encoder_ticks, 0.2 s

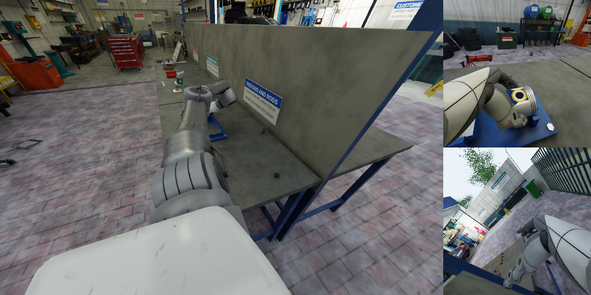R joints 82 45 -26 115 -127 79 -49, 581 37 498, 32 92 -22, 93 -35 -11, 104, tips 9 -10 133, 25 112 135, 7 113 135, -11 113 131. L joints 23 87 -34 35 -131 90 -29, 269 974 56, -4 59 -80, 100 5 -2, 60, tips 13 -14 134, 26 -91 136, 8 -91 135, -11 -46 60. Torso joints 628. Base. Head 71 40. Camera 81 81 536, 24 72 -65, 95 -32 0
2981,2561,1754,3355,601,2944,1495,104,9,-10,133,25,112,135,7,113,135,-11,113,131,2311,3038,1659,2444,557,3074,1718,60,13,-14,134,26,-91,136,8,-91,135,-11,-46,60,628,0,0,2048,2859,2508

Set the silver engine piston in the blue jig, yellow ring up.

2981,2561,1754,3355,602,2944,1495,104,9,-10,133,25,112,135,7,113,135,-11,113,131,2352,3018,1642,2406,522,3087,1696,45,19,-64,118,23,-65,131,6,-64,128,-11,-45,61,628,0,0,2048,2858,2508
